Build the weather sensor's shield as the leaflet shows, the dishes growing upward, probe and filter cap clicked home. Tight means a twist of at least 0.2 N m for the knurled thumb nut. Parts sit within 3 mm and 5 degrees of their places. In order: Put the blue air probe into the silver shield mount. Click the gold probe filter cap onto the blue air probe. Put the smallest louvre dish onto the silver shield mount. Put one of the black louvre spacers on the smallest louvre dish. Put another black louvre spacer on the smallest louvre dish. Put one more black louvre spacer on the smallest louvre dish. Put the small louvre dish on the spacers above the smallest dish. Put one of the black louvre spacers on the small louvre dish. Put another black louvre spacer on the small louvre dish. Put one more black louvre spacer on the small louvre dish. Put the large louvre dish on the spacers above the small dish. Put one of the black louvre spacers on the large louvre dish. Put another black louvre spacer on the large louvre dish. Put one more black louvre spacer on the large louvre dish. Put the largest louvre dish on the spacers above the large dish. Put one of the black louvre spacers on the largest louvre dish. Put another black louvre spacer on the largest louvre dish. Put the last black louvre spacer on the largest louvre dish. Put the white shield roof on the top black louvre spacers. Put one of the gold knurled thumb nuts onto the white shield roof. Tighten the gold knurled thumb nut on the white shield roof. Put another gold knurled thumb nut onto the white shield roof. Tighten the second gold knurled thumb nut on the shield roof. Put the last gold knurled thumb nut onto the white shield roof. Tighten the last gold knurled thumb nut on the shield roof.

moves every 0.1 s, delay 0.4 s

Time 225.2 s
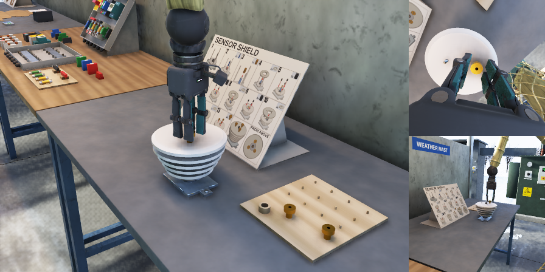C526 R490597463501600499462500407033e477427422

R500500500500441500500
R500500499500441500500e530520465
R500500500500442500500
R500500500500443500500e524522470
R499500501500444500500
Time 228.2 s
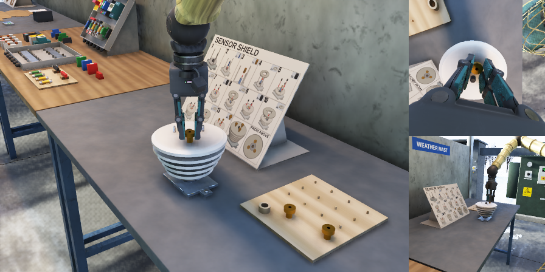C526 R490597463500600499400500507021e517465372

R500499500500552500500e496494506
R500499500500552500500e496493505
R500499500499552500500e496493506
R499499500499552500500
R499499500500552500500e495490508
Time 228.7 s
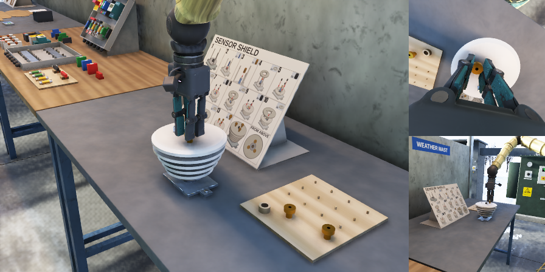C526 R490597463500600500446500584021e516462374

R499499500500552500500e496491507
R499499500500552500500e495491508
R499499500500552500500
R499499500499552500500e493488510
R499499500499552500500
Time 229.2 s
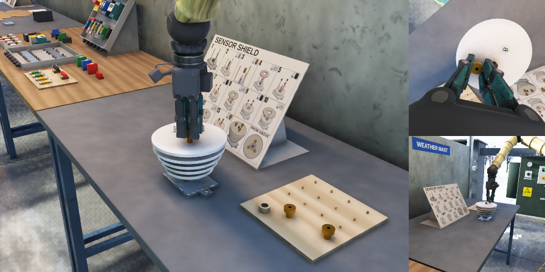C526 R490597463500600500540500592021e513457378

R499499500500552500500e491488513
R499499500500552500500e491488512
R499499500500553500500
R499499500500554500500e487483517
R499499500499554500500
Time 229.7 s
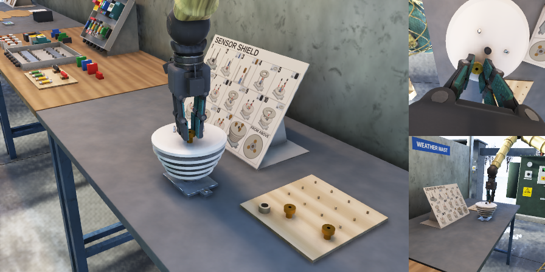C526 R491597463500600500598500518021e509451384

R499499500499554500500e485483520
R499499500500555500500
R499499500500556500500e479481526
R499499500499557500500
R499499500499558500500e473481532
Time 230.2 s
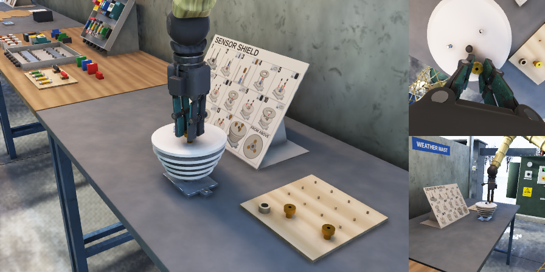C526 R491597463500600500568500427021e502442393

R499499500499559500500
R499499500499559500500e470484535
R499499500499559499500e470486534
R499499500499559499500
R499499500499560500500
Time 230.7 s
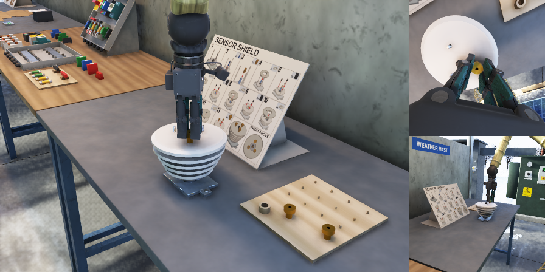C526 R491597463500600500468500405021e489432409

R499499500500560500500e475493527
R499499500499554500500
R499499500499542500500e476496525
R499499500500527499500
R499499500500513499500
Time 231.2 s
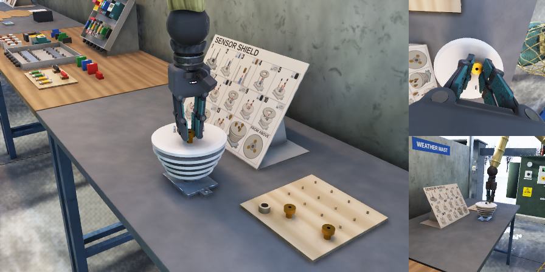C526 R490597463500600500401500488021e474426425

hold
hold
R500499500499486500512e496500504
R499499500499471500500e497500503
R499499500500456500500
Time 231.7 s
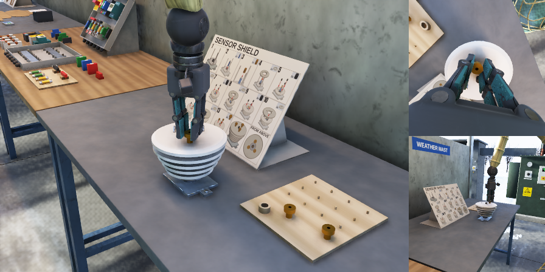C526 R490597463501600500406501533021e467425432

R500500500500446500500
R501500499500441500500
R500500500500440500500
R499500501500441500500e524505475
R499500501500441500500
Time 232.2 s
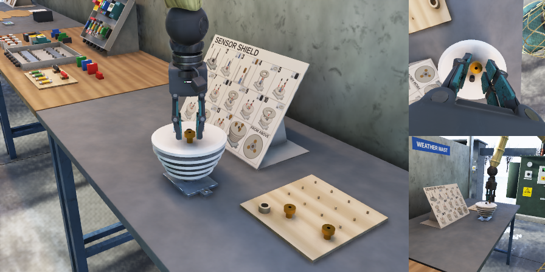C526 R490597463501600499404501473033e470426430

R500500500500441500500
R500500499500441500500e530512467
R499500500500441500500
R500500500500441500500
R500500500500441500500e530521464
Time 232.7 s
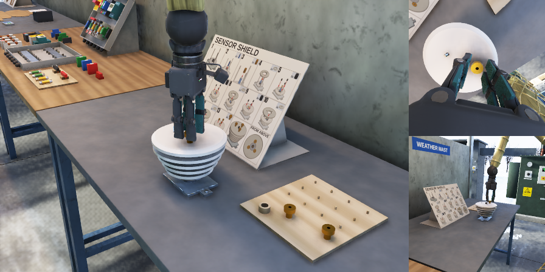C526 R490597463501600500483500401033e482429417

R499500500500441500500
R499500500500443500500e525522469
R499499500500445500500
R499500500500446500500e518519477
R499500500500446500500
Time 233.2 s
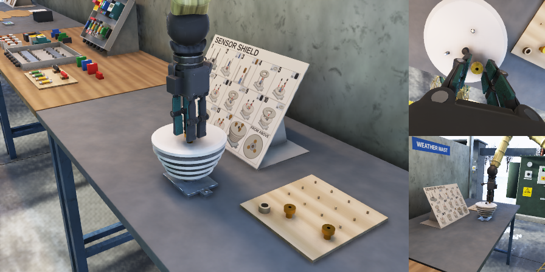C526 R491598463501600500581499441033e498438398

R500499501500447500500e513517482
R500499501500447500500
R499500500500448500500e511515486
R499500500500448500500
R499500500500448500500e508513489
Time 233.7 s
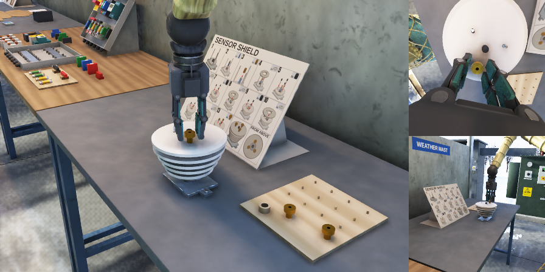C526 R490597463500600500592500538033e508448386

R500500500500449500500
R500500500500449500500e507512490
R499499500500448500500
R499500500500448500500e506510490
R499500500500448500500
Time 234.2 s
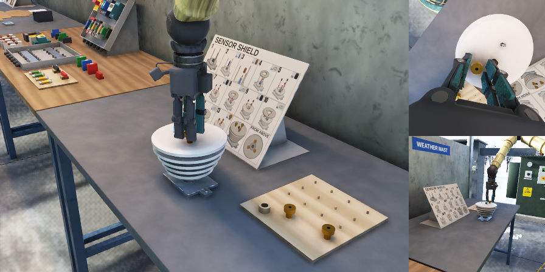C526 R490598463500600499520501598033e512455380

R500500500500448500500e505509491
R500499500500448500500
R499500501500449500500e504507494
R499499501500449500500
R499500500500455500500e507515488
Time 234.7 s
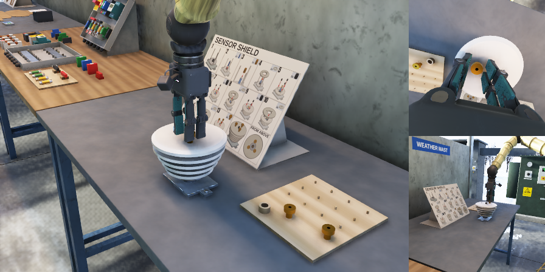C526 R491598463501600499430501571033e515461376

R499500500500463500481
R500500499500479500500
R500499501500495500500
R499499500500515500500e500501498
R499499500500531500500
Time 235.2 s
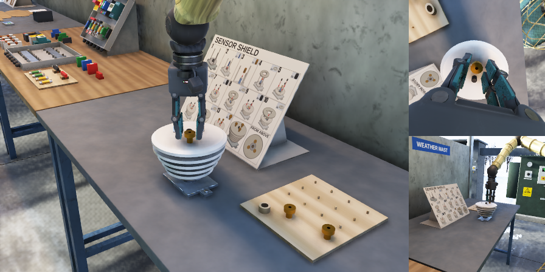C526 R490598463501600499400501493031e518466372

R500499500500542500500e498496503
R499499500500549500490
R499499500500551500500e498494503
R499499500500552500500
R500499500500552500500e498495503
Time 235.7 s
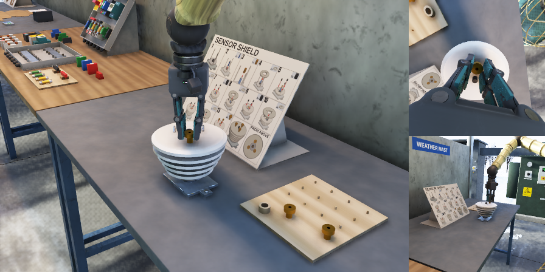C526 R490598463500600499404501526021e517465372

R499499500500552500500
R499499500500552500500e497494504
R499499500500552500500
R499499500500552500500e495490507
R499499500500552500500e495490507
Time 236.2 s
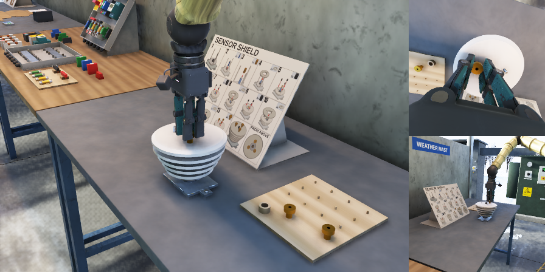C526 R490598463500600499467501594021e516462375

R499499500499552500500e496492507
R499499500499552500500
R499499500500552500500e494489509
R499499500500552500500
R499499500500552500500e493489510
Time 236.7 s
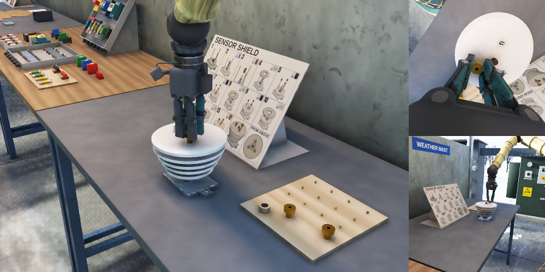C526 R490598463500600500560500580021e513457378

R499499500500552500500
R499499500499551500500e491487512
R499499500499551500500
R499499500500553500500e488485515
R499499500500553500500
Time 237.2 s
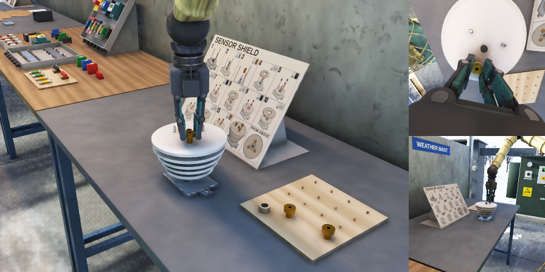C526 R491598463500600500600500495021e509451384

R499499500500554500500e485482520
R499499500500556500500
R499499500499557500500e479480527
R499499500499558500500e476481529
R499499500499559500500e473481532
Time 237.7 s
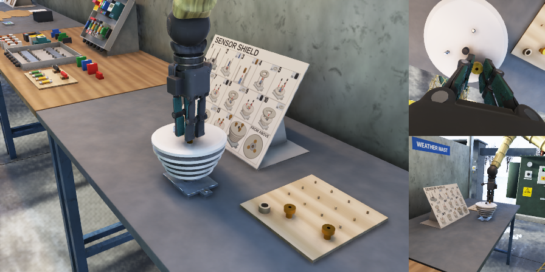C526 R491598463500600500551500414021e503442393

R499499500499560500500e470481535
R499499500499556500500e471484534
R499499500499542499500e478489525
R499500500500489500500
hold
